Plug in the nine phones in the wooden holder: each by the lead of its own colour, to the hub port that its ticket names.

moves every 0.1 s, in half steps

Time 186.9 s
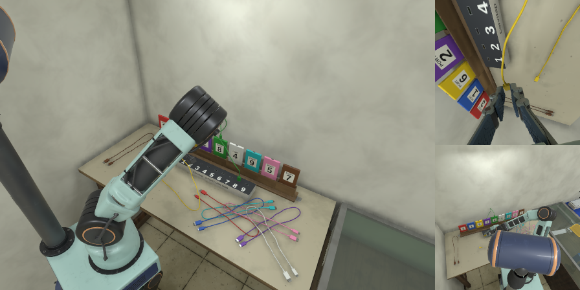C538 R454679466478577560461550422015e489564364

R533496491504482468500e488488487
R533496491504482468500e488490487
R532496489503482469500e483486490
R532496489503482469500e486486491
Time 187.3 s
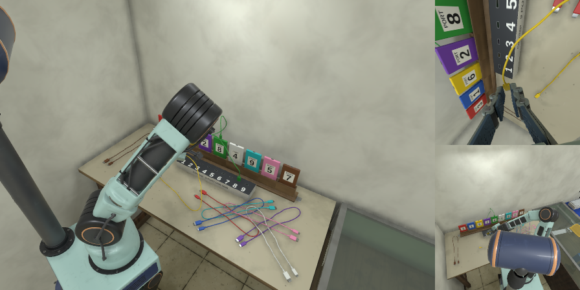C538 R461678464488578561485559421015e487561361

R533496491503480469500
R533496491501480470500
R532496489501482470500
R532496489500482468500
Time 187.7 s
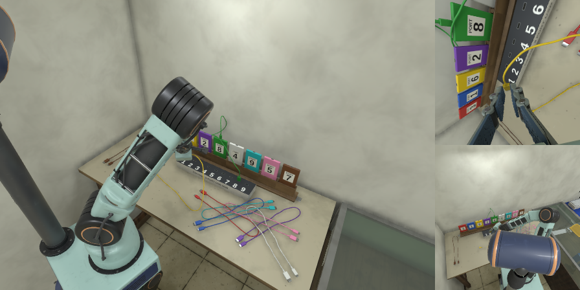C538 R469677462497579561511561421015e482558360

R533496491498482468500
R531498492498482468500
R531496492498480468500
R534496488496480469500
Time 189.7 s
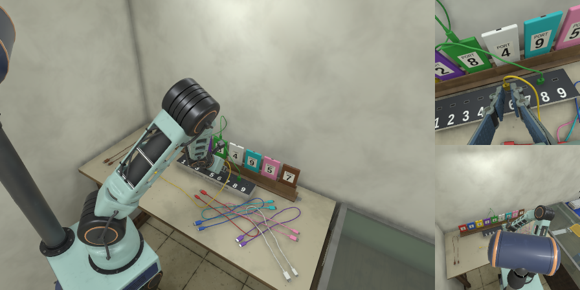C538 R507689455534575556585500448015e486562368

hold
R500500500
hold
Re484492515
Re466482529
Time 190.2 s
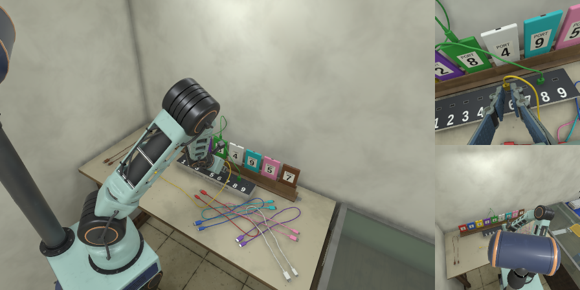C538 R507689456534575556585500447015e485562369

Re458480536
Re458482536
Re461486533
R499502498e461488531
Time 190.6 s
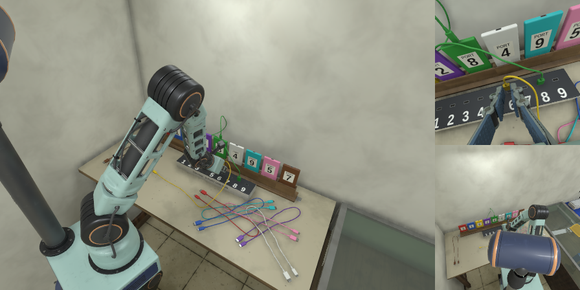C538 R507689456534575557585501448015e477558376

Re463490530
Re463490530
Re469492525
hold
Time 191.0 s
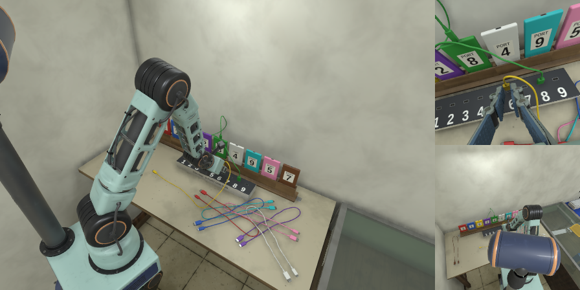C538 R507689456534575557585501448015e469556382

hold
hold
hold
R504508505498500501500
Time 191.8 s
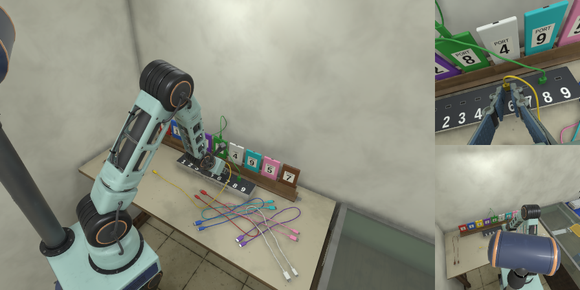C538 R508692457534576556585501447015e471558385

R499512498
R499512498
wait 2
R499514498
R499522498
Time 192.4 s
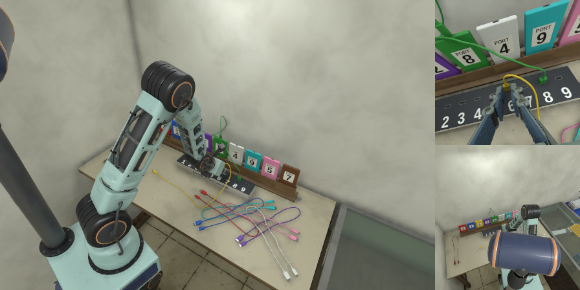C538 R508693457534575557585501448015e472559385

R499528498
R499534496
R496536495
R495536493
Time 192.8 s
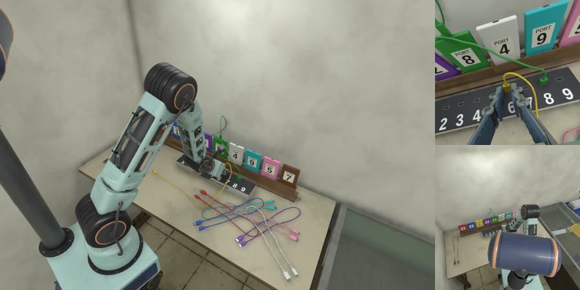C538 R508694457535573559585501448015e474561386

hold
R495532493
R495524493
R495516493
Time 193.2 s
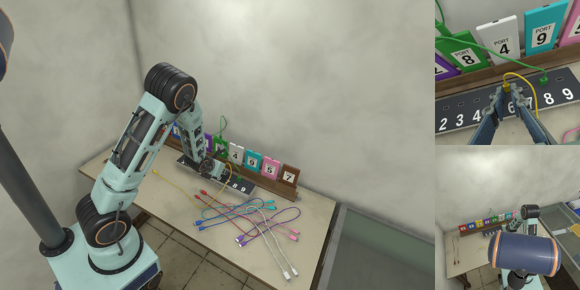C538 R508694457535573558585501447015e474561386

R496512495
R496508495
hold
R496508495
hold
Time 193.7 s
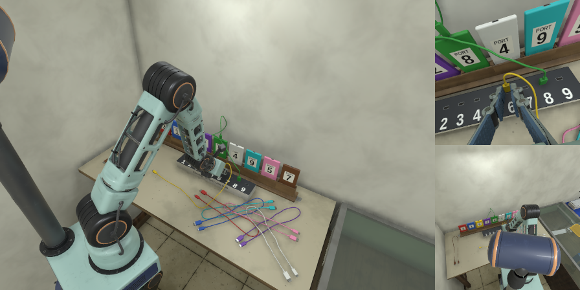C538 R508694457534575557585501447015e473560386

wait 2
R496512495
R495518493
R495526493
R495536493
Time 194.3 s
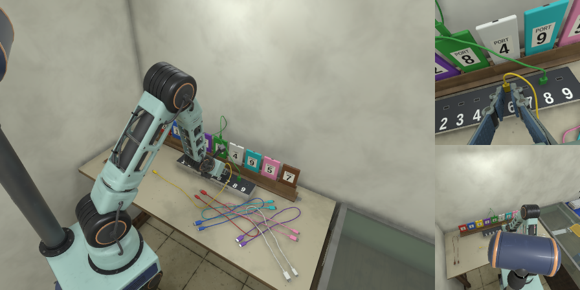C538 R508694457535574558585501447015e473560386

R494538491
R494540491
R495540493
R497538497
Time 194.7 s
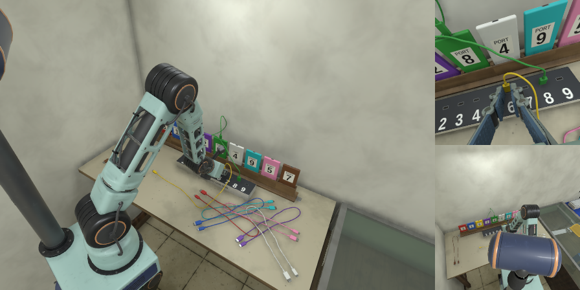C538 R508694457536572559585501447015e474561387

hold
R496536495
R496526495
R496514495
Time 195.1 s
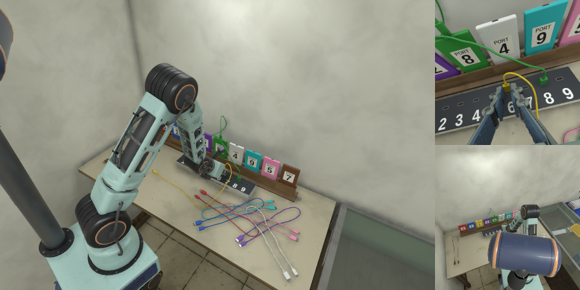C538 R508694457535573558585501447015e474561387

R496508495
R496504495
R497504497
hold
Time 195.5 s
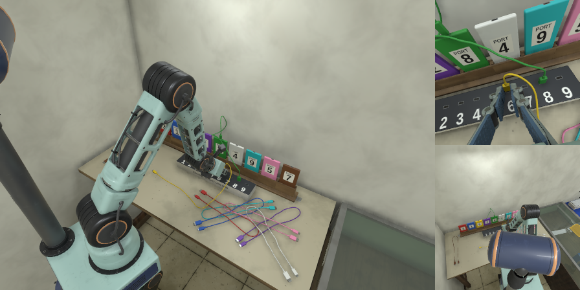C538 R508694457534575556585501447015e472560386

hold
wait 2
R497498499
R497490497
R497484499
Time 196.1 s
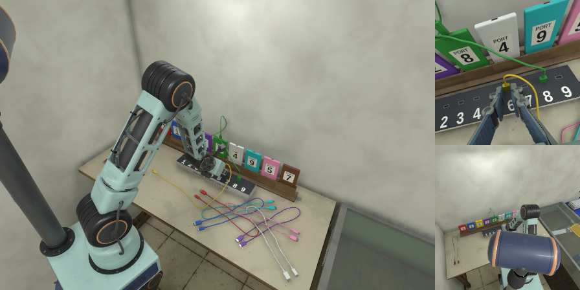C538 R508694457533576555585501447015e472559385

R500480500
hold
hold
hold
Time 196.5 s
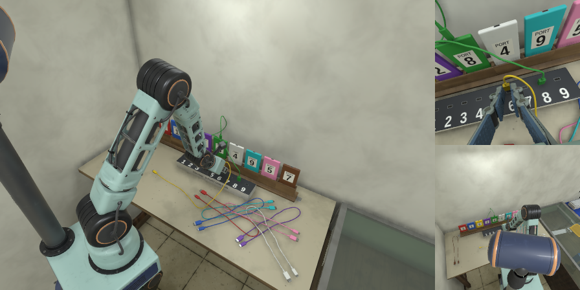C538 R508691457533576556585501447015e470558384

hold
R498506501502500499500
R498510501503500497500
R500510500503500497500
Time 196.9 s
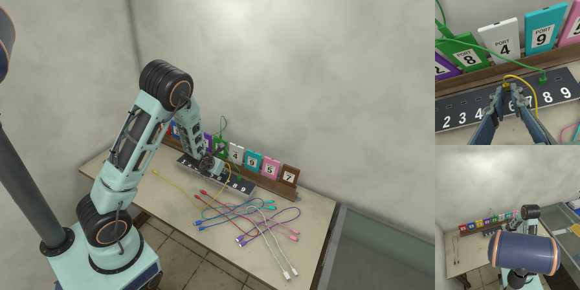C538 R507692457534575557585501447015e471558385

R500510500
R500512500
R500512500
R500512500
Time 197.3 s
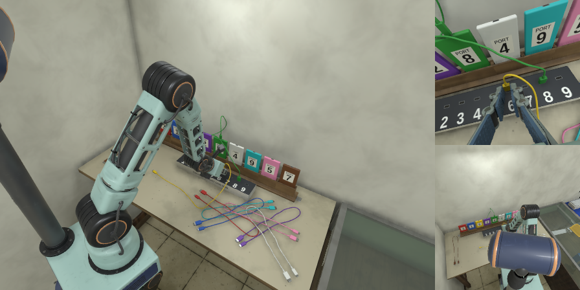C538 R508693457535574558585500447015e472560386

hold
hold
R497516499
R497522499
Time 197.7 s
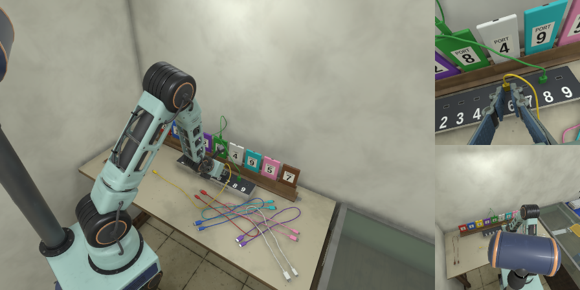C538 R508694457536573558585500447015e473560386

R497526499
R497532499
R497532499
R497532497
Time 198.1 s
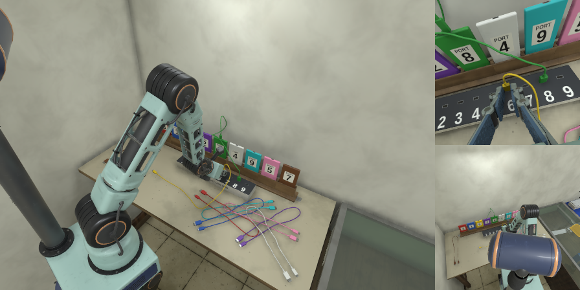C538 R507695457536572559585500447015e474562388

hold
R500522500
R500514500
R501506502
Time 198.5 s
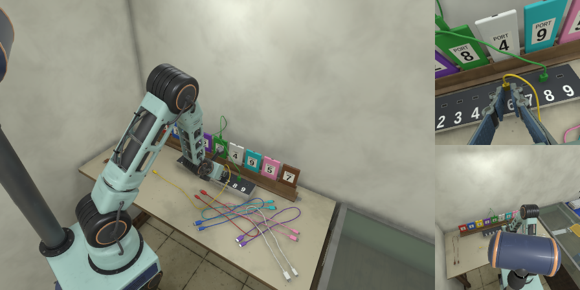C538 R507695456536573558585500447015e474562388

R501502502
R501498502
hold
hold
R501498502
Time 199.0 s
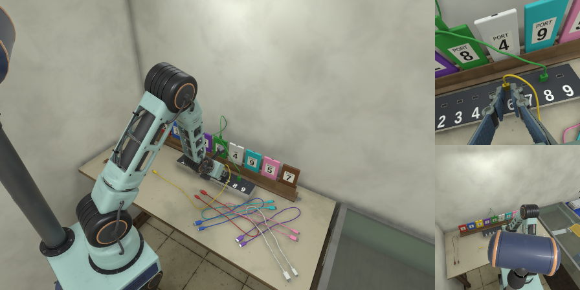C538 R507695456535574557585501447015e473561387

R501498502501500502511
hold
R500500500500500500500
hold
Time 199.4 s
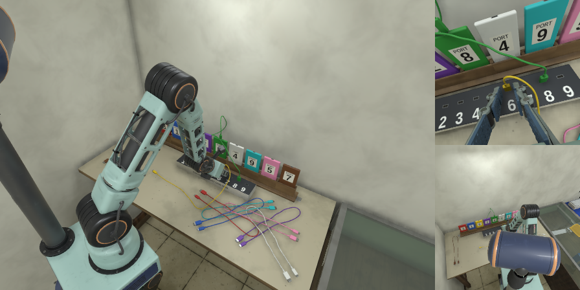C538 R508695457534574557585501447026e473561387

hold
hold
hold
R494490490
R485476480
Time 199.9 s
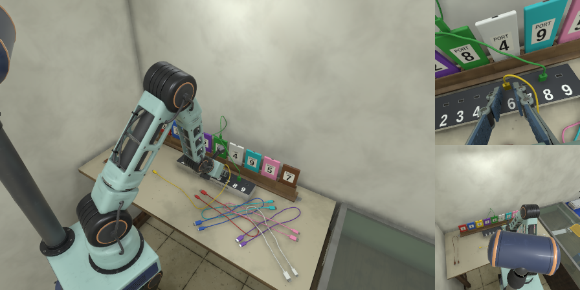C538 R507694455534574557585501447026e473560386

R470460478498500501500
R451452481494500502500
R431452493490500506500
R419458509485500510500
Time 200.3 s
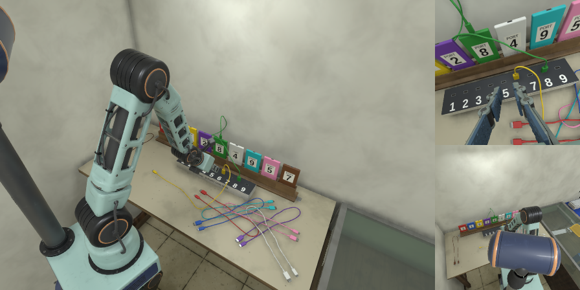C538 R495684452532579553585501447026e459551379

R434472513486500508500
R456486513490500506500
R468492513491500506500
R469492515491500506500
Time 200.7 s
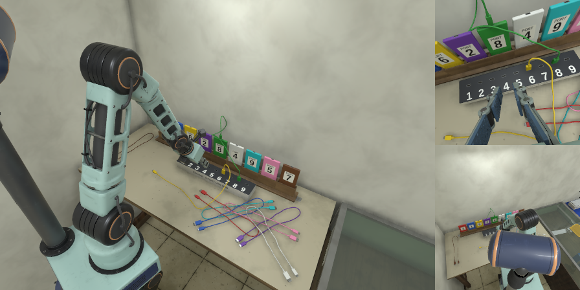C538 R485680455528584546585500447026e445547379

R468492513491498506500
R468492513493498505500
R468492513491500506500
R464492512490500506500
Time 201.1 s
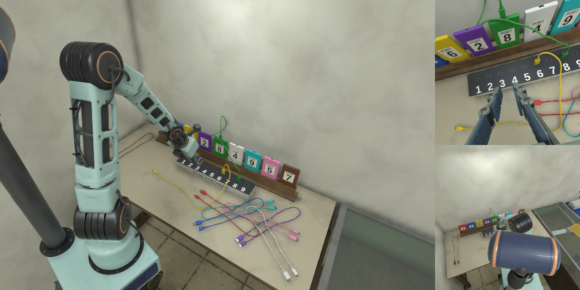C538 R478678458524588541585501448026e435547382

R463490515490500506500
R465490514490500506500
R467492513489500504500
R457490517486500508500
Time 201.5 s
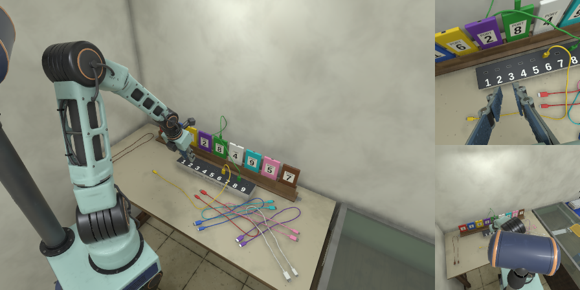C538 R470676461520592534585501448026e424548385

R432482525477500513500
R414476532472500516500
R405474536472500516500
R405478536474500515500
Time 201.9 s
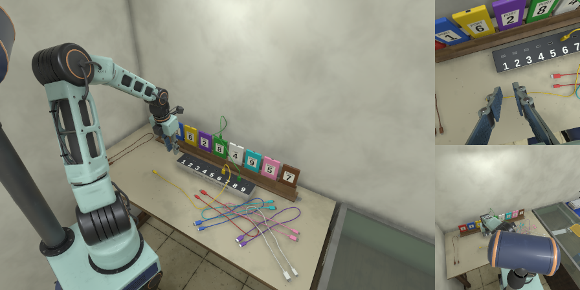C538 R451671468510598515585500447026e415552390

R405480536476500516500
R408486535479500513500
R419500530485500510500
R434516524490500508500
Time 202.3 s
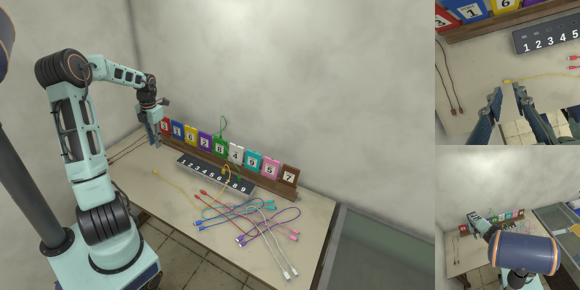C538 R432669475502600501585499447026e409559399

R466532512
R489532504
R498520501
hold
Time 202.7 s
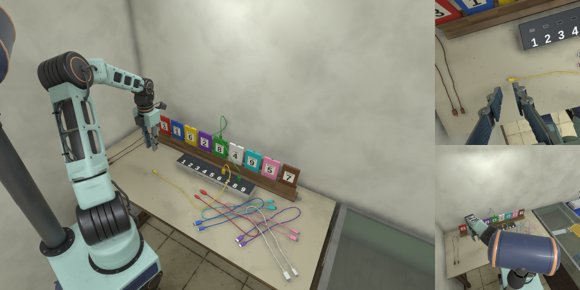C538 R429674476500600500585499447026e407562402

hold
hold
R504510494501504502494
R506520489503508503500
R508522488505516507500
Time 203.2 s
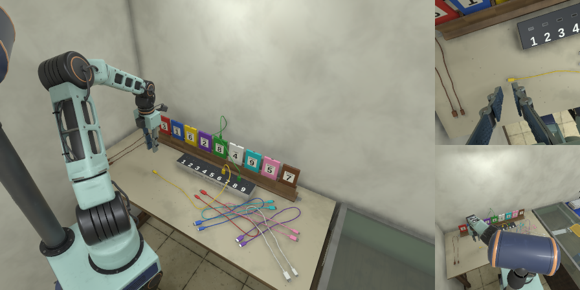C538 R430677475499600501583501445020e408561402

R505516491506524509500
R505512491508530510500
R505512491509532511500
R507510491508532514500e512492493
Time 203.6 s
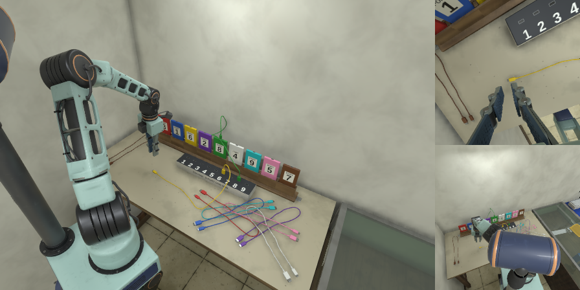C538 R431680473493599507570510429020e411559401

R506510493506534515500
R504510494506532515500
R504510494506532515500
R504508494504532516500
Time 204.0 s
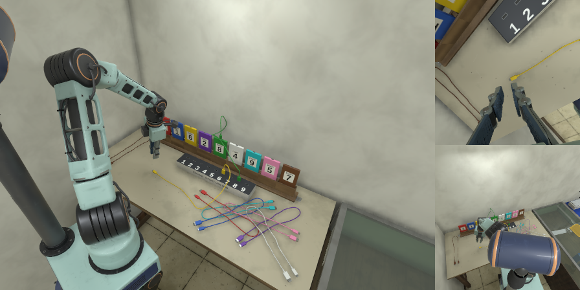C538 R433682471484598515548521415020e414558400

R504508494505532517500
R505508496505532517500
R504508494503532518500
R504510494501530519500
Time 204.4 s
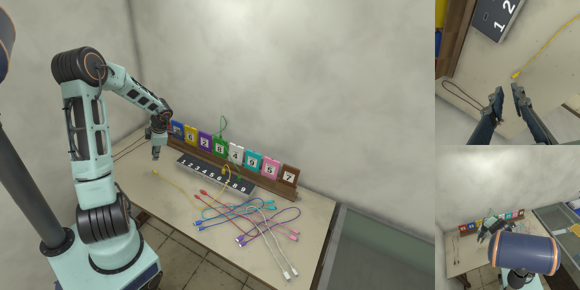C538 R434684470476595522523528407020e419557399

R504510494501530519500
R504508494501530519500
R504508494501530519500
R505508496500530522500
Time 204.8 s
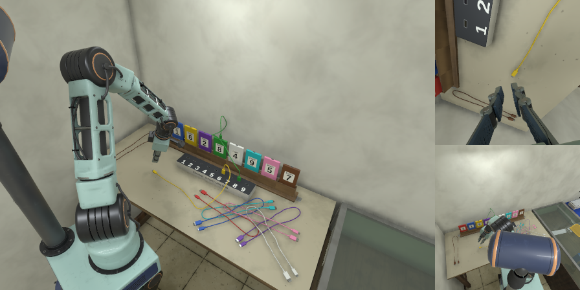C538 R435686469469590529497530405020e424556400

R505510496498528522500e516508513
R504510494498528522500e515508516
R504510494498528522500e519508514
R504508494498528522500e521510515
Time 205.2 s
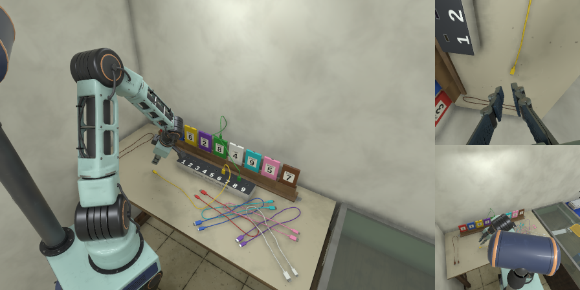C538 R436688467461585536471526408020e428558403

R504510494496528523500e521512515
R504512494495526526500e523514519
R506512493495526526500
R506512493495526526500
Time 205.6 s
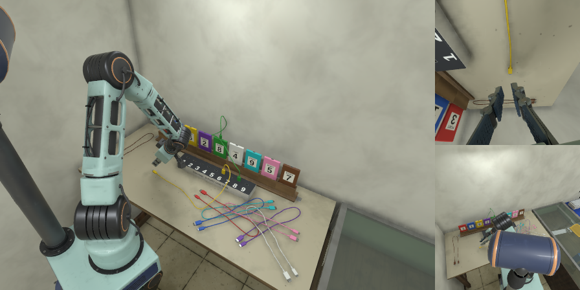C538 R437690466454578542449516415020e433561407

R505514491495524526500
R505514491494522524500
R507516491495518519500
R508522488496512512500
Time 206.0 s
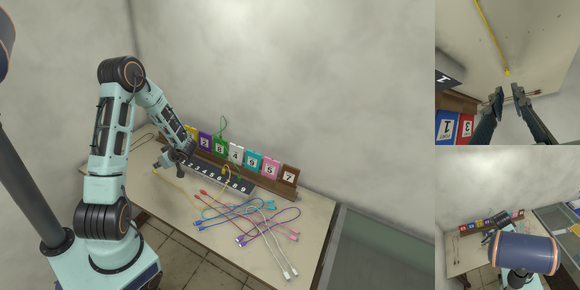C538 R438694464449572547434502425020e438565411

R507528486
R505518491501500502500
hold
hold
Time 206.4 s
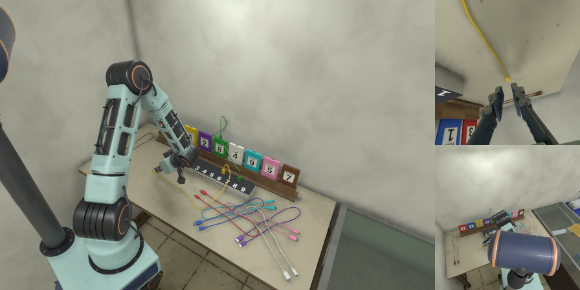C538 R439697462448570548432500426020e441568414

R500500500
R498502501
R490508508
R480516515499500498500
R475524519
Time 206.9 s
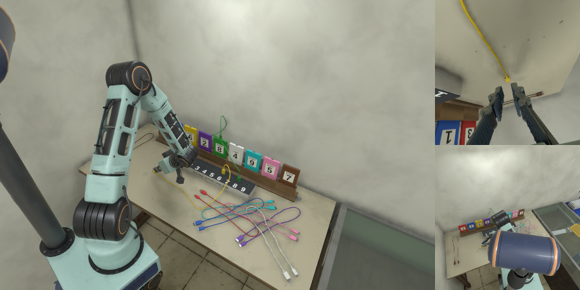C538 R437699464448571548432500426020e440570415

R475528519497500499500
R483530516e486524523
R487526512
R493520505
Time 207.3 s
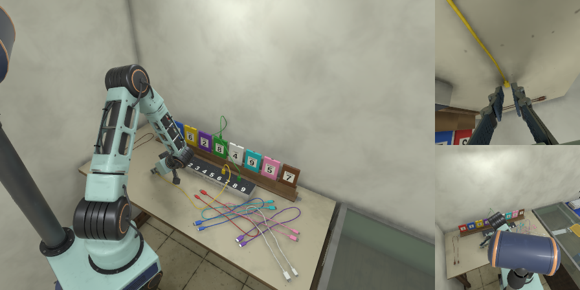C538 R433705467448572547433500426020e437574420

R498514501
R500508500
hold
hold
R501500502500500500490
